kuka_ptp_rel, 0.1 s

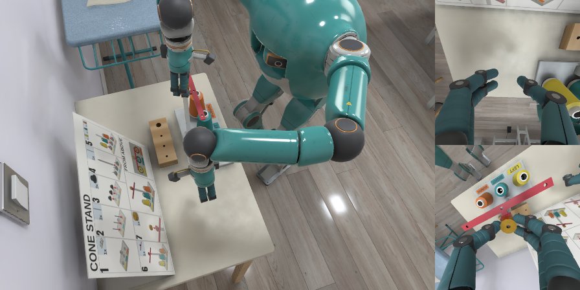R joints 153 38 -94 74 126 -93 22, 500 26 286, 0 0 -100, 72 69 -1, 19, tips 0 -18 145, 12 17 146, -12 17 146. L joints 125 67 -88 82 -75 88 -70, 594 237 131, -1 1 -100, -36 -93 0, 32, tips 0 25 145, 12 -24 147, -12 -24 147. Torso joints 353. Base. Camera 784 523 964, -31 -38 -87, -79 61 2

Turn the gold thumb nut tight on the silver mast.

R: PTP_REL {A1 -0.08, A2 -0.20, A3 -0.07, A4 -0.20, A5 0.03, A6 -0.11, A7 11.72}
R: GRIP(4.1)
L: PTP_REL {A1 -0.12, A2 -0.11, A3 -0.04, A4 -0.11, A5 -0.02, A6 -0.08, A7 -0.04}
L: GRIP(32.4)
